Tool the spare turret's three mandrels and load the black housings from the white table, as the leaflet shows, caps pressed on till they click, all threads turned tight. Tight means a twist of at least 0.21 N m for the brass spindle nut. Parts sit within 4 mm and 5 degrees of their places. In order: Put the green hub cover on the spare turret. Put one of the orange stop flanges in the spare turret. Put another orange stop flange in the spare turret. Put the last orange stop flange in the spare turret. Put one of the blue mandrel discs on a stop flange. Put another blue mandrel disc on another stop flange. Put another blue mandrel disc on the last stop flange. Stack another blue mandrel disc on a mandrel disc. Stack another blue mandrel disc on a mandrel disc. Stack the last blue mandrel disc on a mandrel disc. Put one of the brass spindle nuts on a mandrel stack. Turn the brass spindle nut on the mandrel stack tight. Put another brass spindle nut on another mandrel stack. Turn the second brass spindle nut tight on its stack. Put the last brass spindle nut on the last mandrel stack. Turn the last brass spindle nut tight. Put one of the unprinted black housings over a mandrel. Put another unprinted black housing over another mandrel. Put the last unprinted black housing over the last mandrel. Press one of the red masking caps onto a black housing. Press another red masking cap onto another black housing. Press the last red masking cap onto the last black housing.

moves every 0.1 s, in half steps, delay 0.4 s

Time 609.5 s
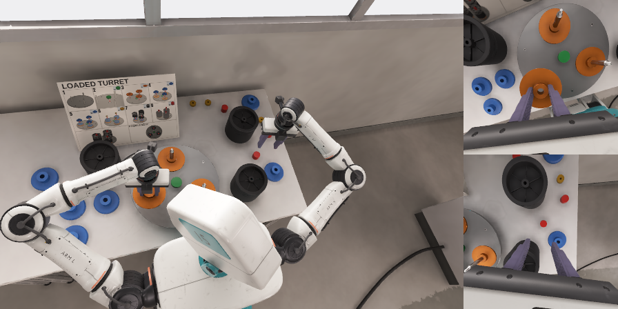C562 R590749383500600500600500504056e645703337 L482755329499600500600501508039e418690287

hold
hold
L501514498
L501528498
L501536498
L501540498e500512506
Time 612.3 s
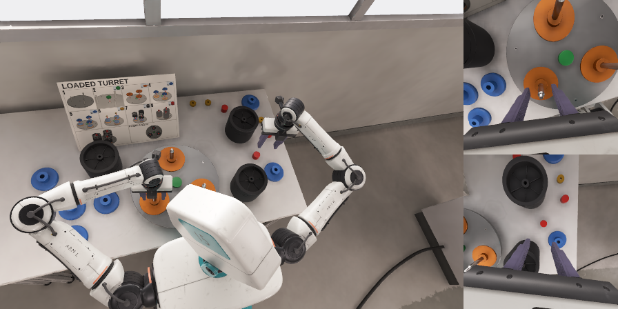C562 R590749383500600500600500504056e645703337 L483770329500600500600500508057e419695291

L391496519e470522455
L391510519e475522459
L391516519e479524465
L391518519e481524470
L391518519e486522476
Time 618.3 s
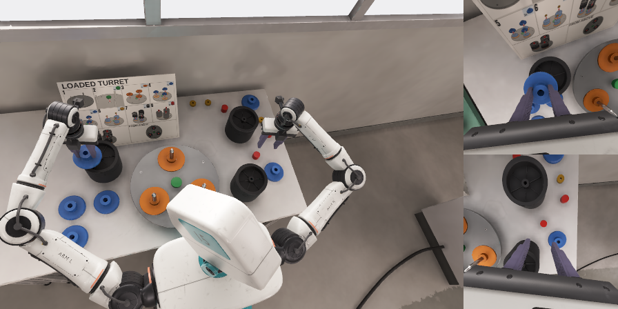C562 R590749383500600500600500504056e645703337 L426753359500600500600500508039e414698285

L602502525
L602500523
L602500523
L601500522
L601500522e565490543
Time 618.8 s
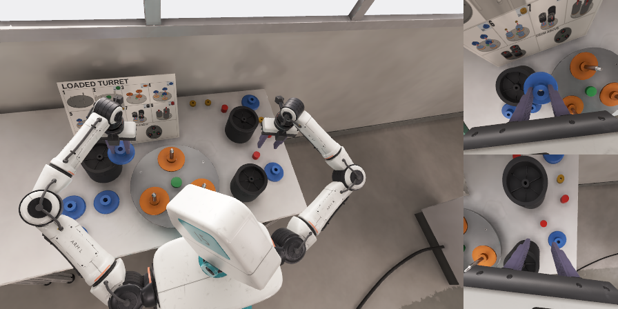C562 R590749383500600500600500504056e645703337 L454753366500600500600500508039e423695296

L600500524e570490541
L596500523e572496537
L575502517e556500527
L547500511
L521498506
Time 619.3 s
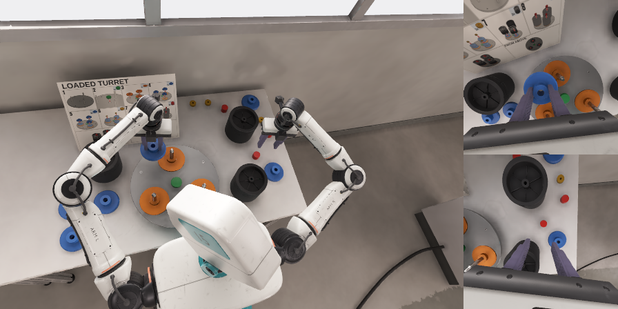C562 R590749383500600500600500504056e645703337 L481753372500600500600500508039e438693309

hold
L500500500
hold
L500502500
L500516500
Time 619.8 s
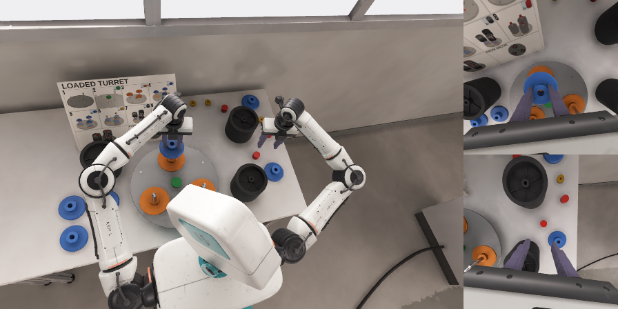C562 R590749383500600500600500504056e645703337 L496753376500600500600500508039e452693315

L499532497
L499542497
L500548500
L500566500
L500578500e493530508
L500566500
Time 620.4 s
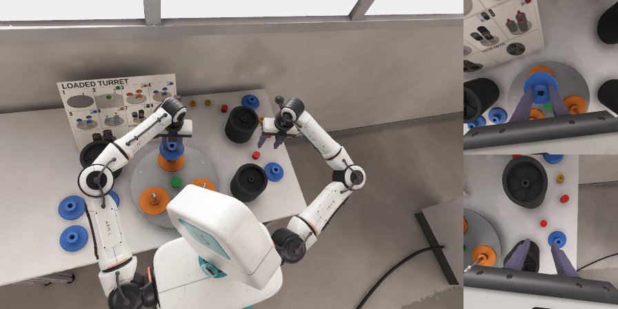C562 R590749383500600500600500504056e645703337 L496758375500600500600500508039e451695316

L500544500500500500518
L500522500
L500506500
hold
hold
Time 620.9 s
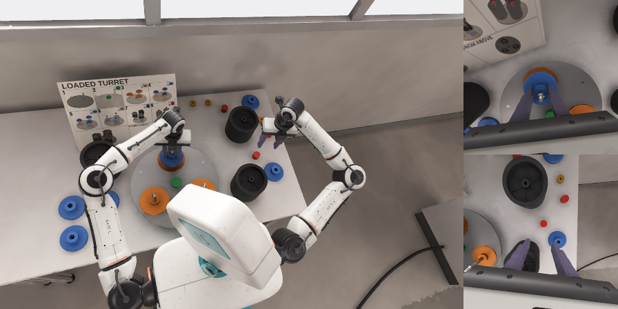C562 R590749383500600500600500504056e646703337 L496776376500600500600500508039e449702317

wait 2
L500480500
L496456499
L489428494
L479410488500500500506e489454479
L460412475e471452468
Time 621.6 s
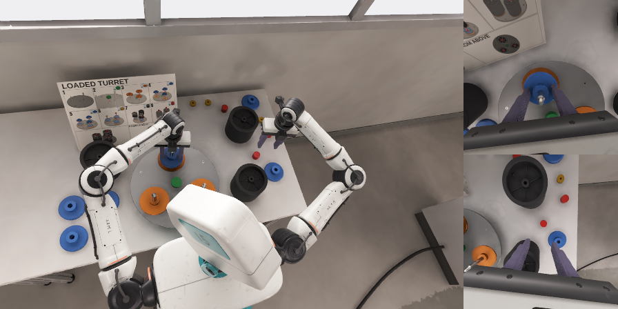C562 R590749383500600500600500504056e646703337 L496777376500600500600500508057e448704318

L442426461
L424450453
L413472447
L406494444e423498437
L406508442
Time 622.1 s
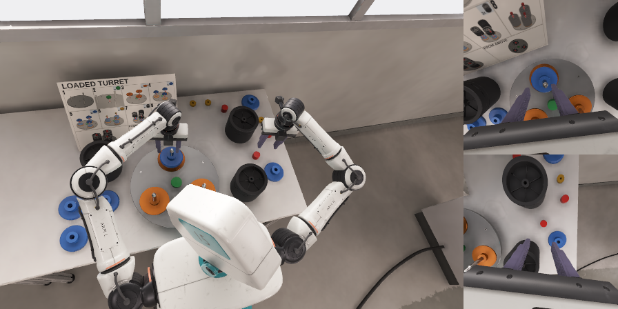C562 R590749383500600500600500504056e645703337 L491758373500600501600500508062e445694313

L408518443
L407524445
L407530445
L410534443e449524426
L412534444
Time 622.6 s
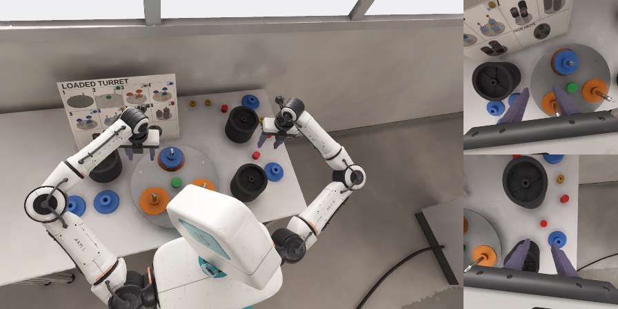C562 R590749383500600500600500504056e645703337 L468752358500600501600499508063e424692296

L411534446
L409536445
L409534445
L411534446
L413536447499500502500
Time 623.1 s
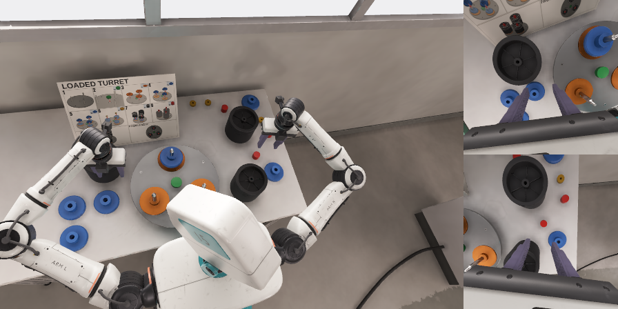C562 R590749383500600500600500504056e646703337 L443760343501600501600499508063e408700276

L419546449
L429556457
L453554472
L477542487
L493524495
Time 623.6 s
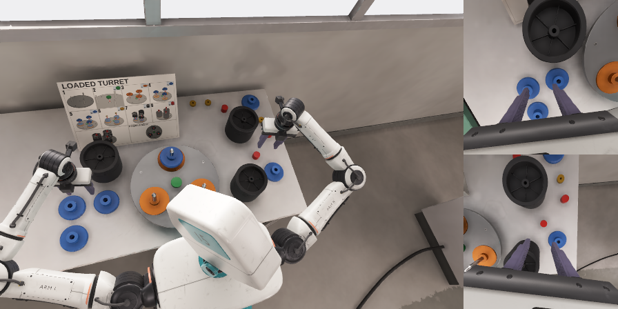C562 R590749383500600500600500504056e646703337 L419770328501600500600499508063e401711255

hold
hold
hold
hold
L501524503e501494503
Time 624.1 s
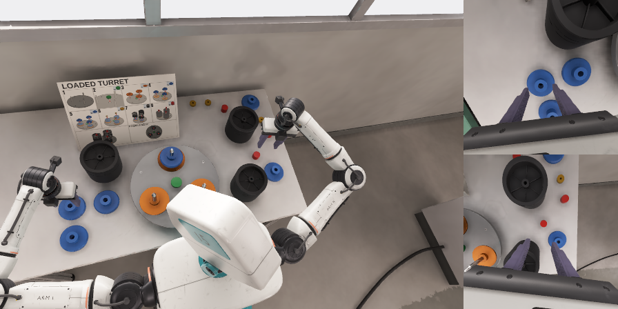C562 R590749383500600500600500504056e646703337 L408782321500600500600500508063e400716246

L501550503
L501554503
L500546500
L500526500
hold
hold
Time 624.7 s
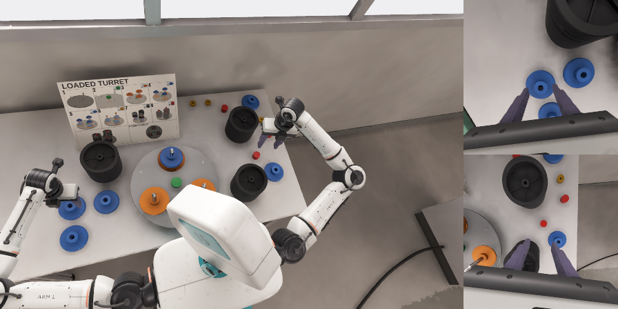C562 R590749383500600500600500504056e645703337 L408787321500600500600500508063e400716246

L500498500500502500460
L500500500500502500460
L500500500500500500460
hold
hold
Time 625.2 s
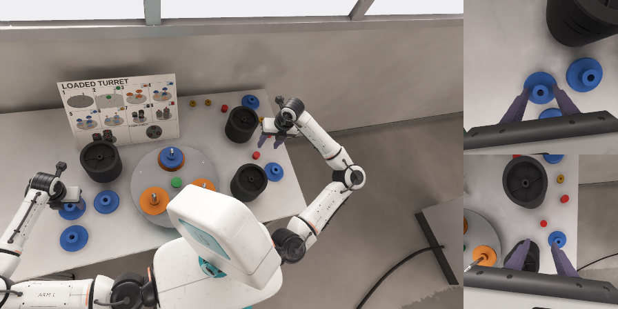C562 R590749383500600500600500504056e645703337 L408793321500600500600500508063e400717247

L500500500500500500460
L500500500500500500490
L500500500500500500490
L500500500500500500490
hold
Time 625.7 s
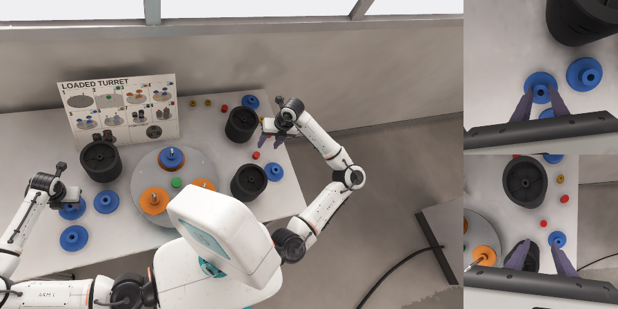C562 R590749383500600500600500504056e645703337 L408793321500600500600500508039e400717247

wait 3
L502484501
L508466501
L531446503
L556438506
L576440509
L585448508
L588452509
L590452510e508468543
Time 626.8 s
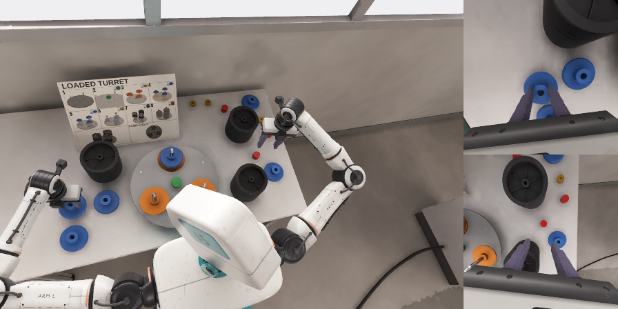C562 R590749383500600500600500504056e645703337 L411787321500600500600500508039e400716247

L590452510e512462549
L590452510e514462550
L590452510e519462554
L590452510e524458556
L590452510e530456558
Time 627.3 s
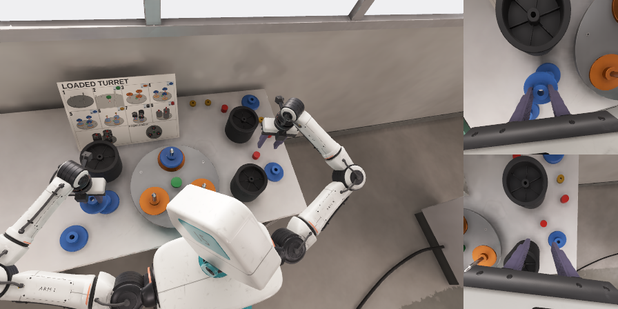C562 R590749383500600500600500504056e645703337 L433772324499600500600501508039e401710256

L590452510e534456557
L590454510e539454555
L588456509
L582470509501500498500
L572488507
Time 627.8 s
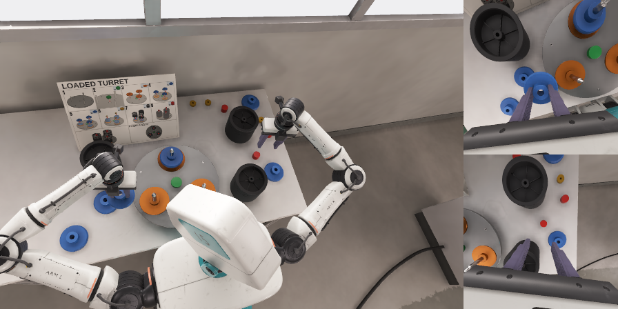C562 R590749383500600500600500504056e645703337 L458759326499600500600501508039e408698272

L547510505
L523524502
L506518500
hold
L500500500
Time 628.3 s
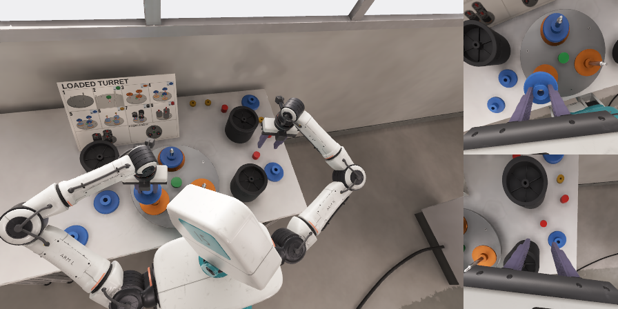C562 R590749383500600500600500504056e645703337 L481750329499600500600501508039e419688286

hold
hold
hold
L499514502
L499532502
L500544500
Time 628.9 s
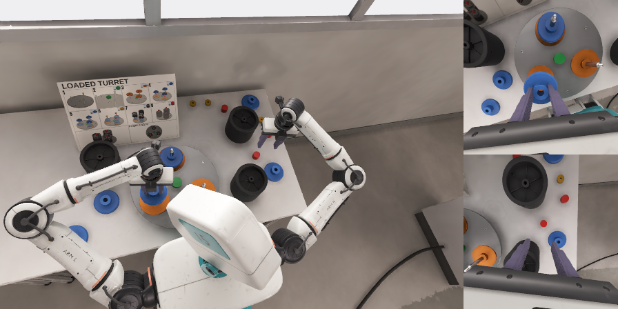C562 R590749383500600500600500504056e645703337 L484753329500600500600500508039e420689289

L500548500e496514505
L500564500e497520509
L500578500e495528513
L500568500
L500544500500500500518
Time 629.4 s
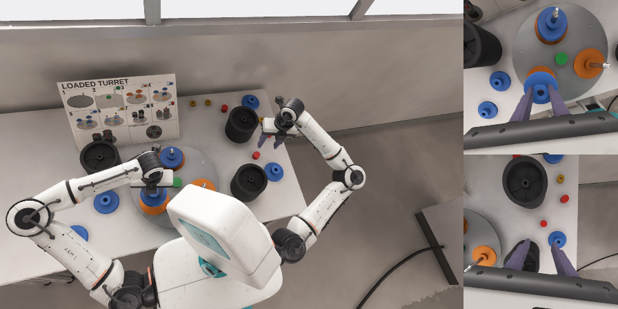C562 R590749383500600500600500504056e645703337 L484761329500600500600500508039e420691290

L500520500
L500506500
hold
hold
hold
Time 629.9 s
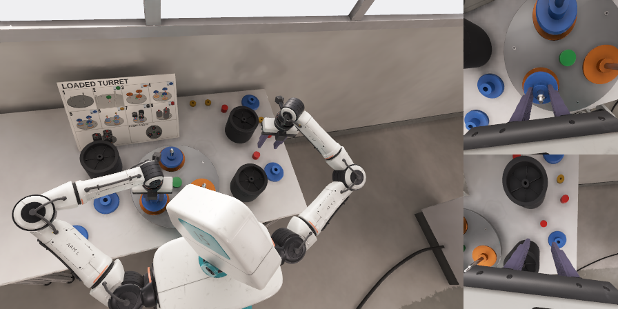C562 R590749383500600500600500504056e646703337 L484777329500600500600500508039e419697293

L500484500
L498462499
L491436501
L485418501
L468420499
L449438498500500500506e481482454
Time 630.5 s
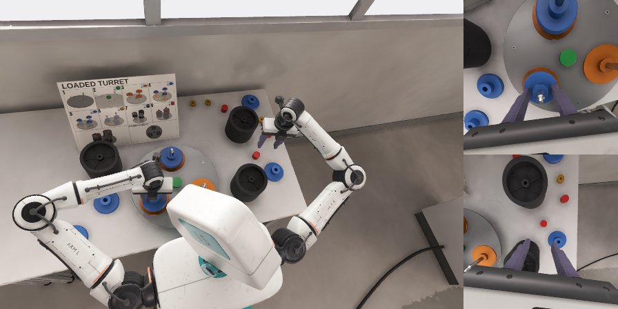C562 R590749383500600500600500504056e646703337 L484776329500600500600500508057e419697293

L430476498
L418512497
L415540499
L418556497
L422564499
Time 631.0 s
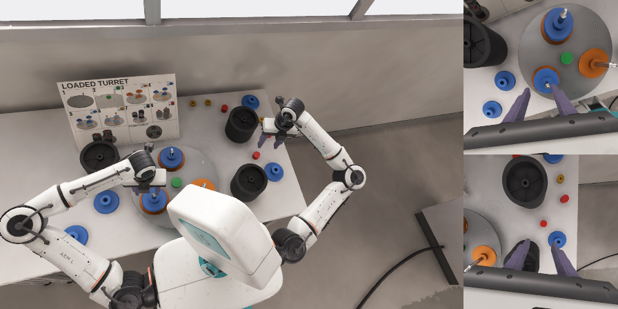C562 R590749383500600500600500504056e646703337 L477757329500600500600500508057e416691285

L423564500
L423564500
L428560499e485526460
L445546499
L464528500
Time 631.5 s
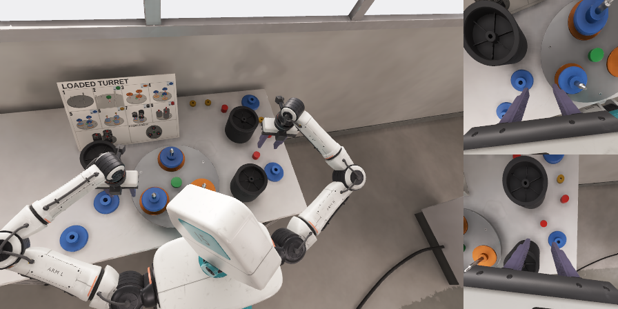C562 R590749383500600500600500504056e645703337 L455768329501600500600499508063e406702271

L483514500
hold
hold
hold
hold
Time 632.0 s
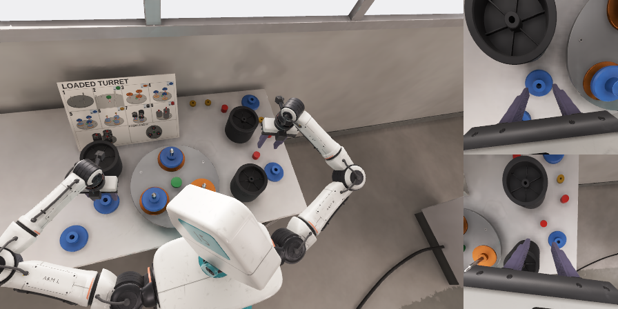C562 R590749383500600500600500504056e645703337 L438781328501600500600499508063e402710262

hold
L503498499
hold
hold
hold
L497514501
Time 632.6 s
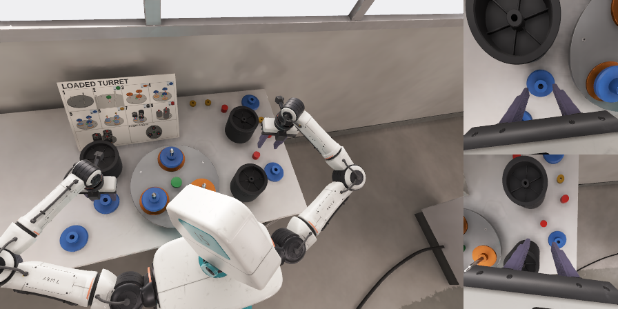C562 R590749383500600500600500504056e645703337 L438782328500600500600500508063e402710262

L497528501
L498540499
L500548500
L500540500
L500526500
L500514500
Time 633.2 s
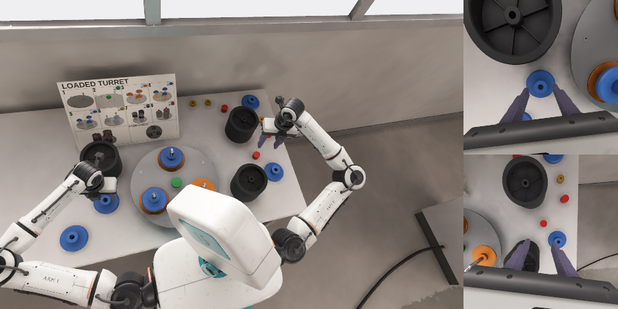C562 R590749383500600500600500504056e645703337 L438785328500600500600500508063e402711262

hold
hold
L500498500500500500460
L500498500500500500460
L500500500500500500460
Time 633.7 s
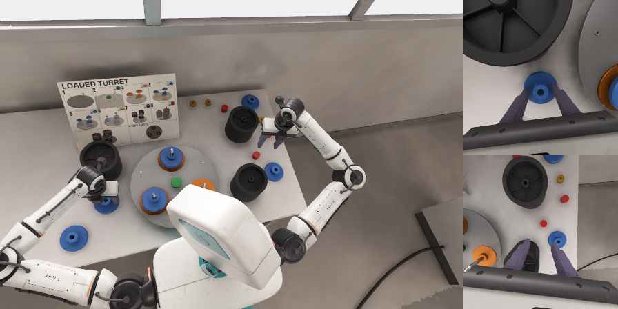C562 R590749383500600500600500504056e645703337 L438793328500600500600500508063e402713263

L500500500500500500460
L500500500500500500490
L500500500500500500490
L500500500500500500490
hold
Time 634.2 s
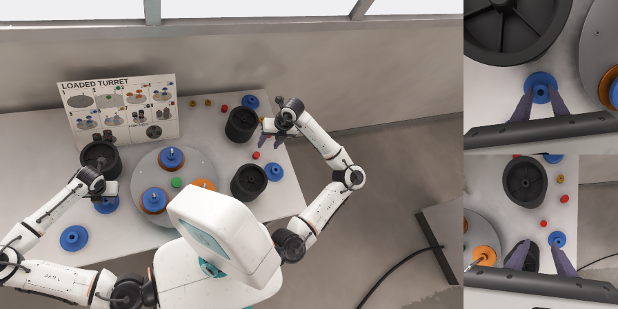C562 R590749383500600500600500504056e645703337 L438793328500600500600500508039e402713263

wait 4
L500484500
L500462500
L502432501
L506408500e503470497
L515398501e507462505
L526400505e510460514
L542410507e516458527
L559420509
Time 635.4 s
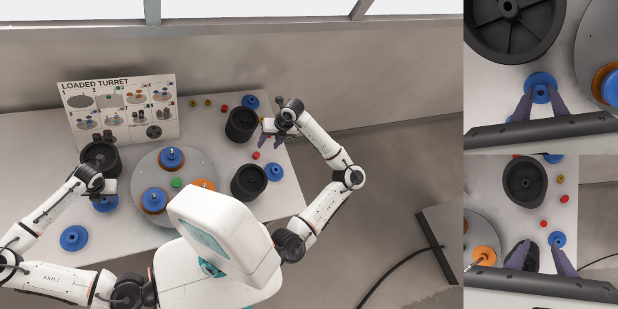C562 R590749383500600500600500504056e645703337 L438785328500600500600500508039e402712262

L575434511
L589448512
L597464514
L599478515e544460561
L601488514e550462561
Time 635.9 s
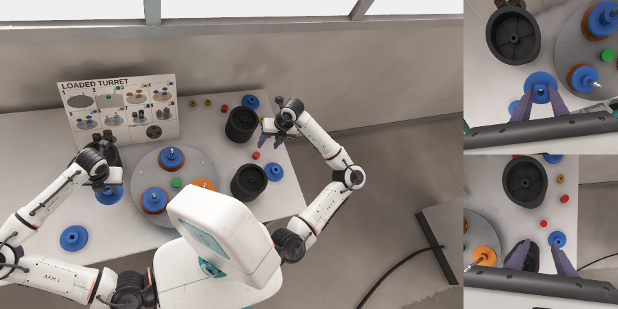C562 R590749383500600500600500504056e645703337 L447760330500600500600500508039e405701267

L603494515e554468562
L603500515e560476563
L603504515e565478560
L603506515
L603504515
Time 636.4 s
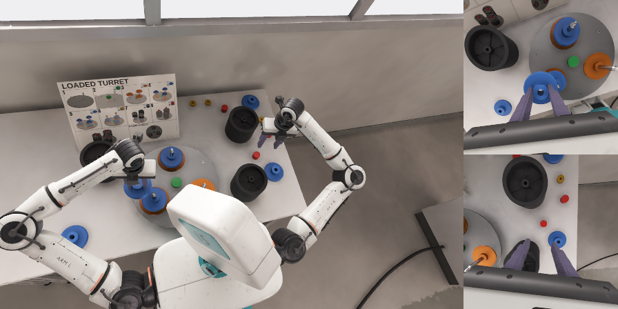C562 R590749383500600500600500504056e645703337 L473751333499600500600501508039e417689284

L603506515
L603506515e583488546
L601506514e585490540
L595504514e583496535
L575504511e564500523
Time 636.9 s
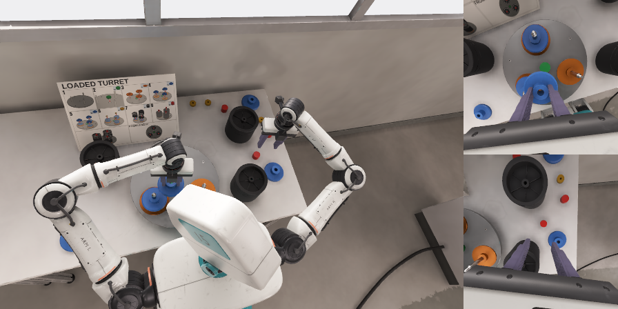C562 R590749383500600500600500504056e645703337 L501752338499600500600501508039e436684301

L548502507
L522500504
hold
hold
hold
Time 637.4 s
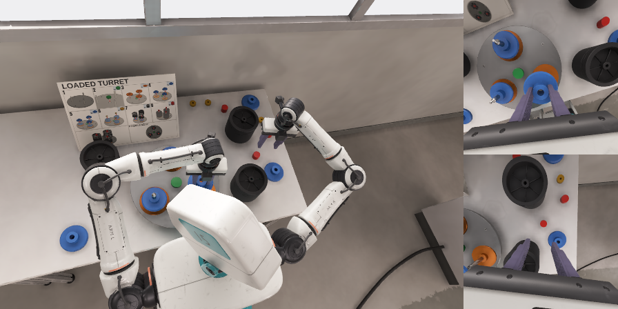C562 R590749383500600500600500504056e645703337 L527753341500600500600501508039e458682312

hold
hold
L499516502
L499534502
L500544500
L500548500
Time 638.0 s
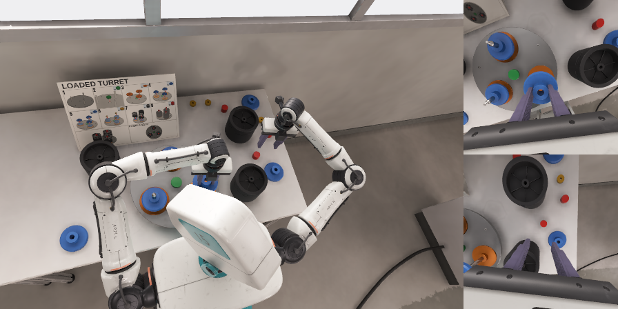C562 R590749383500600500600500504056e645703337 L530754342500600500600500508039e460682313

L500564500
L500578500e503528514
L500568500e504522512
L500544500500500500518e504516508
L500520500
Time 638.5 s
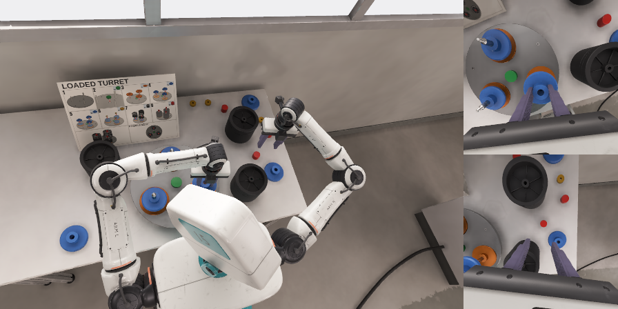C562 R590749383500600500600500504056e645703337 L530763342500600500600500508039e460686315

L500506500
hold
hold
hold
L500482500
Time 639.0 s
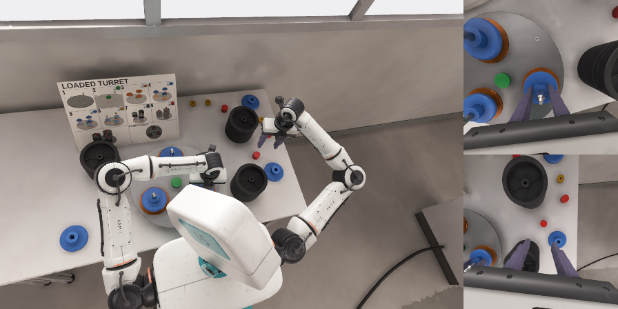C562 R590749383500600500600500504056e645703337 L530777342500600500600500508042e461692318

L498460499
L491434497
L479416492
L461416484
L441428474500500500506e444464460
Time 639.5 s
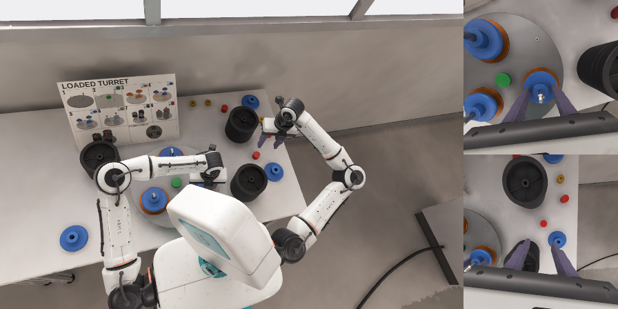C562 R590749383500600500600500504056e645703337 L530775342500600500600500508057e461691318

L423450467e430472453
L412470461
L406490459
L404502460
L404514460
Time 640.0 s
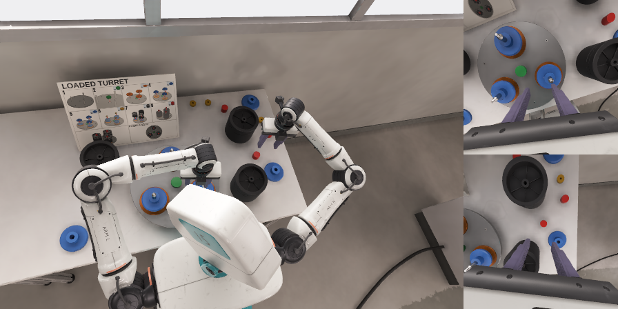C562 R590749383500600500600500504056e645703337 L519754338501600501600499508058e452683310

L404520458e422522435
L404526458e429528431
L406530459e431536426
L408534462
L408532462
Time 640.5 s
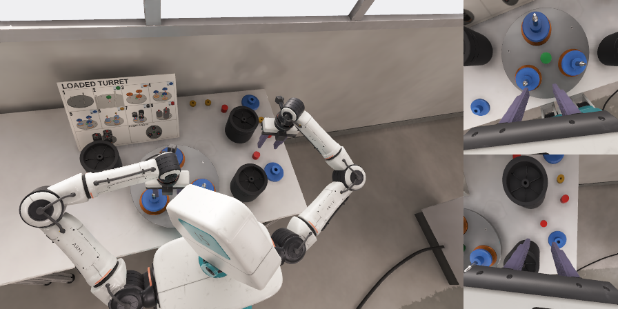C562 R590749383500600500600500504056e645703337 L494754326501600501600499508063e428685295

L408534460
L408534460
L409534462
L409534462
L408534462
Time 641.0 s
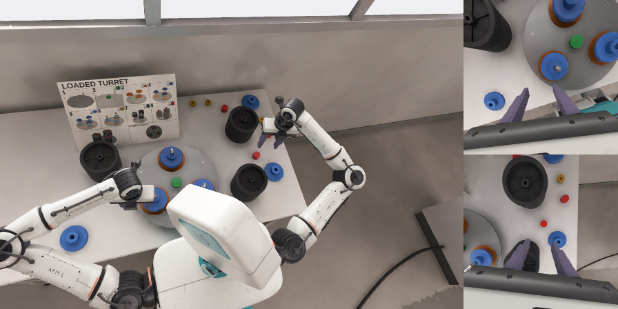C562 R590749383500600500600500504056e645703337 L468762315501600501600499508063e409696273

L408534462
L408534462
L408534462
L408532462
L411530463e522538434
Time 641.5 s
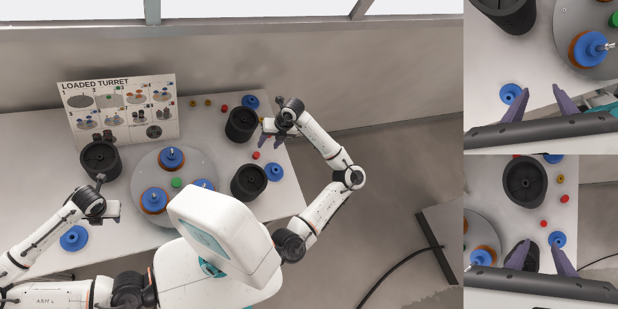C562 R590749383500600500600500504056e645703337 L444772304501600500600499508063e401712245

L431524473e517528455
L454516485e510516478
L477506494
hold
hold
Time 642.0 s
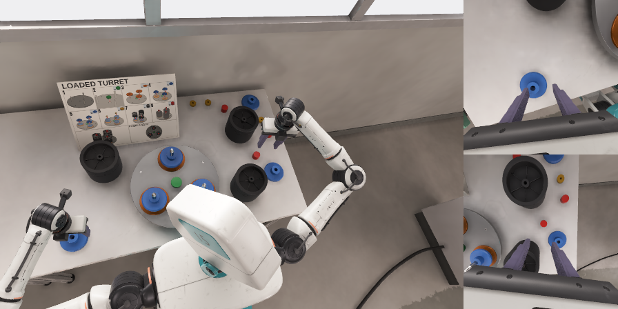C562 R590749383500600500600500504056e645703337 L420781294501600500600499508063e405725222

hold
L499526502
L499550504
L499554504
L499544502
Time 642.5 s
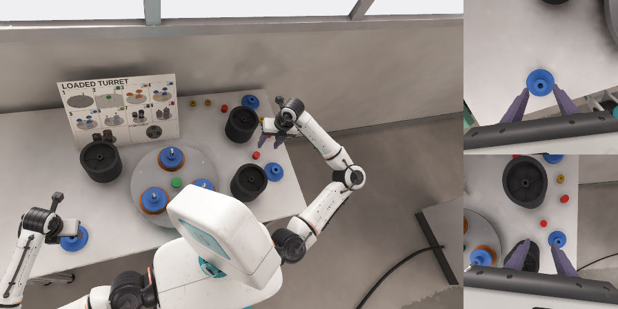C562 R590749383500600500600500504056e645703337 L416782292501600500600499508063e406727219

L500526500
hold
hold
L500498500500500500460
L500500500500500500460
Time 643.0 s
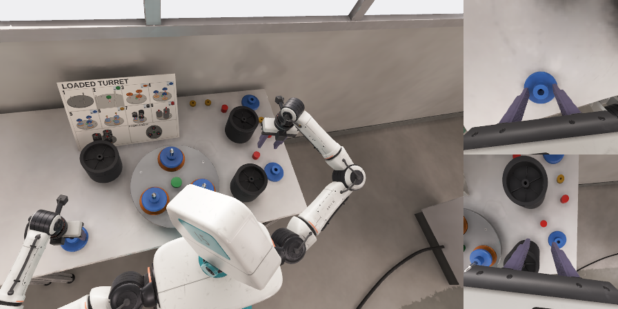C562 R590749383500600500600500504056e645703337 L416793293500600500600500508063e406727218

L500500500500500500460
L500500500500500500460
L500500500500500500461
hold
hold
hold
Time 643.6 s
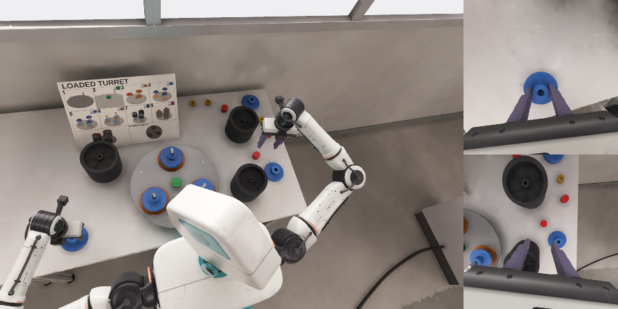C562 R590749383500600500600500504056e645703337 L416793293500600500600500508039e406727218

L502484501
L507464505
L528446517
L550438527
L568442536
L577448541
L580452542
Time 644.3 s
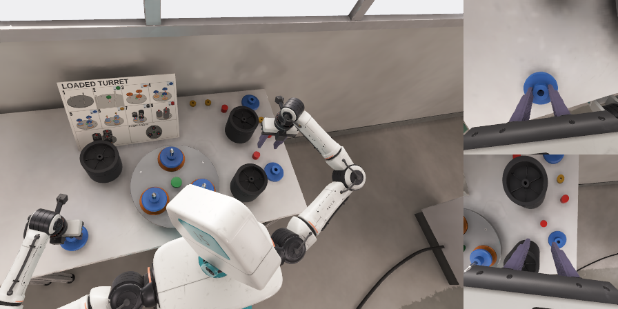C562 R590749383500600500600500504056e645703337 L417788293500600500600500508039e406727219

L582452543e493446589
L582452543e500438587
L580452542
L580454542
L582454545
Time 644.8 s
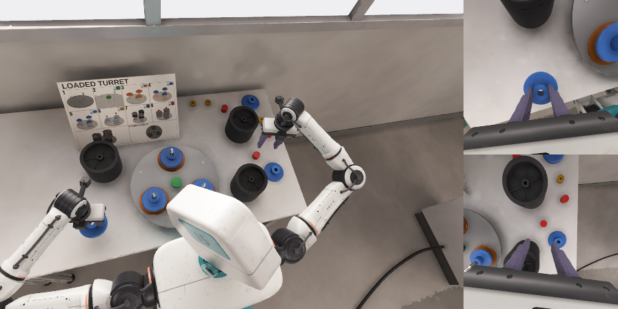C562 R590749383500600500600500504056e645703337 L436774304500600500600500508039e401718236

L582452545
L582452545
L580452542e548444577
L578456542e553448571
L575470540e553460564
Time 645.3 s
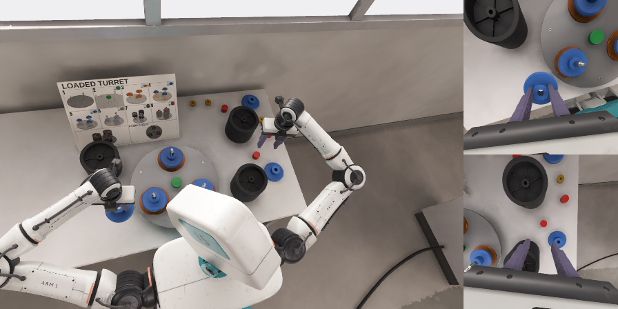C562 R590749383500600500600500504056e645703337 L458761316500600500600500508039e404701261

L566490535e548474556
L542510524
L519522511
L506518502
hold
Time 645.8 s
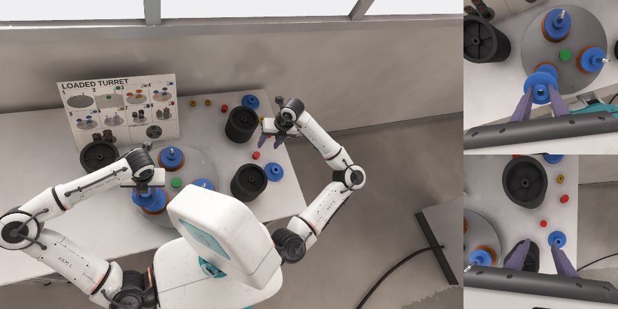C562 R590749383500600500600500504056e645703337 L480750327500600500600500508039e417687283

hold
hold
L498516499
L498534499
L500546500
L500550500
